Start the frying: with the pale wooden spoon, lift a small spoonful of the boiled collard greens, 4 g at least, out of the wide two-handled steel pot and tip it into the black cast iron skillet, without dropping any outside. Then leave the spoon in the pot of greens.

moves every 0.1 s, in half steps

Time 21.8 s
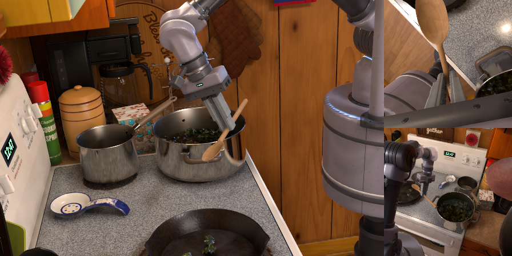C524 R509629540536593500414533539010e553527555

R461484595511474527500
R462482598511474527500
R461482602510472524500
R462482605512472521500
R464482609512476518500
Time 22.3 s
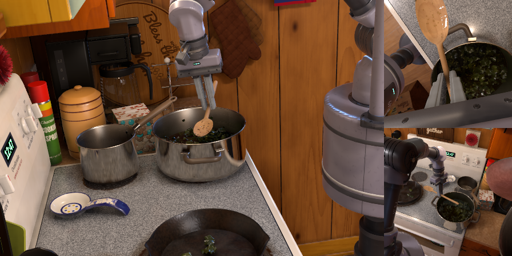C524 R498624567512598514402509517010e560519563

R468480609514478515500
R474480608515480510500
R478482606515484506500
R480484606518488503500
R483484605520488502500
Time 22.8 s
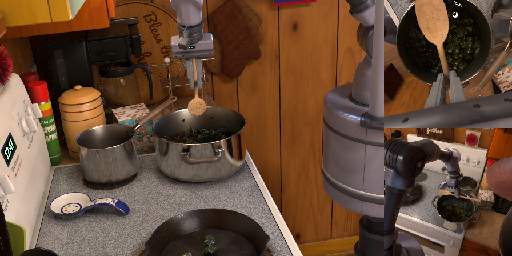C524 R491619597501596526400500500010e562518572

R485484602520488502500
R487486600520488502500
R487494593522490500500
R487504581523492502500
R491522562528494502500
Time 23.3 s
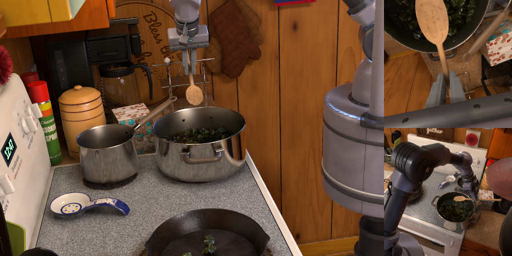C524 R487618623496590543400500490010e560521578

R495538538529496503500
R496550517527496504500
R498558503522498503500
R501560491516500501500
R503558482509500501500
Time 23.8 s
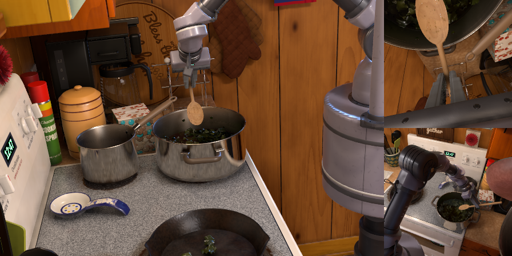C524 R486631627493578562401500488010e552527576

R504554476
R504548473497498501500
R504542473493498500500
R504540473493500500500
R502540472493500500500
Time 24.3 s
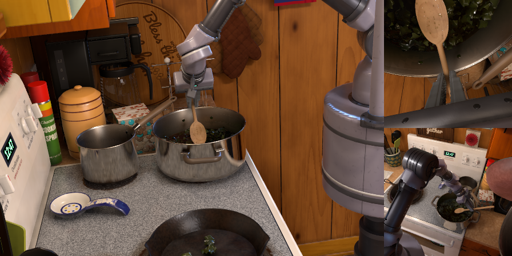C524 R487644620492579561401500488010e547532574

R504538473492500497500
R503536475494500498500
R503530478493500500500
R503522482
R500514490
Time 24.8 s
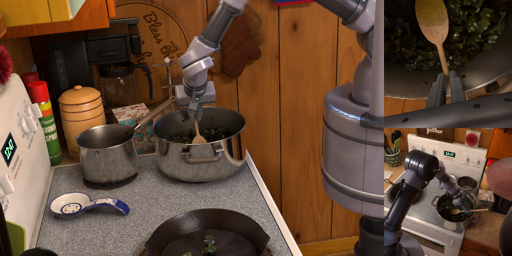C524 R488653614493582557401500488010e544536572

R499510497497500501500
hold
hold
R501506503497500498530
hold
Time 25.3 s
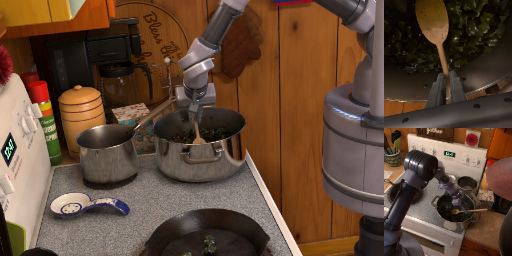C524 R488654613493582556401500488010e544536571

hold
hold
hold
hold
hold
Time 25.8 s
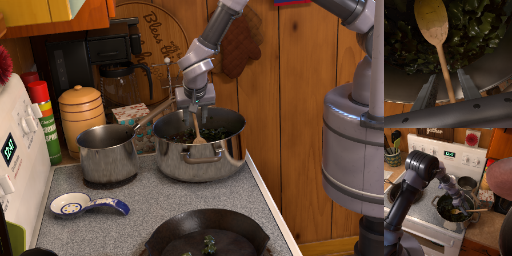C524 R488654613494583556401501488040e543537572

hold
hold
R500488493
R501474484
R503452471499500502500
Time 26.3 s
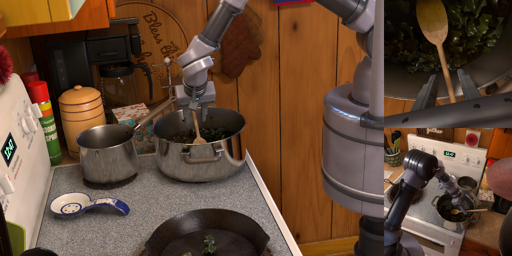C524 R488651611494583555401500488040e545534571

R504432459496500499500
R506418460485500497500
R504410466473502496500
R503410475469502496500
R502420480469500496500
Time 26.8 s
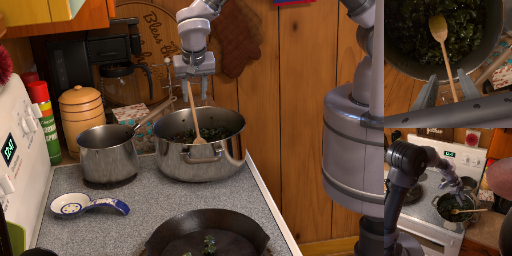C524 R490629602495591541401500488040e558521570

R501442484476500496500
R500466490485500497500
R499484497
hold
hold
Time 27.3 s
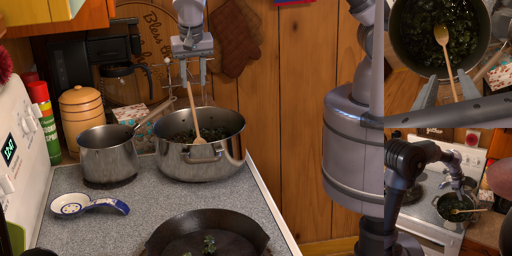C524 R490620600496595530401500488040e563518572

hold
hold
hold
hold
hold
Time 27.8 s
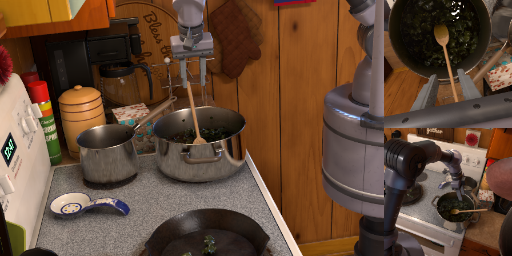C524 R490620600497595530401500488040e562518572

hold
hold
hold
hold
hold
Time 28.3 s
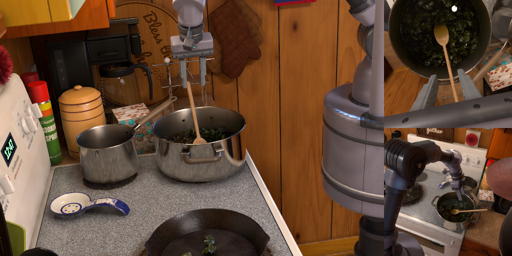C524 R490620600497595530401500488040e562518572

hold
hold
hold
hold
hold
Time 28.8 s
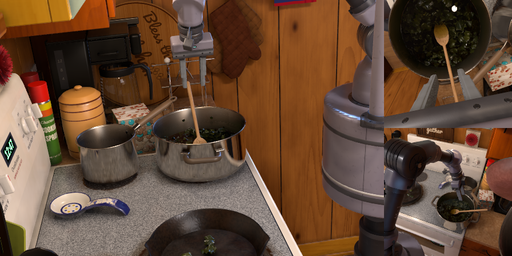C524 R490620600497595530401500488040e562518572

hold
hold
hold
hold
hold
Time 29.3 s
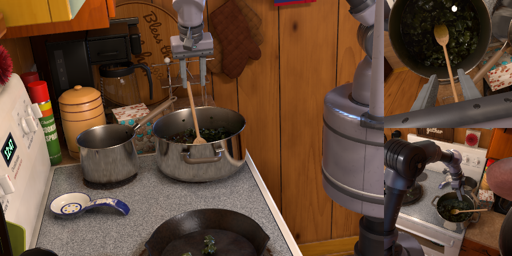C524 R490620600497595530401500488040e562518572

done
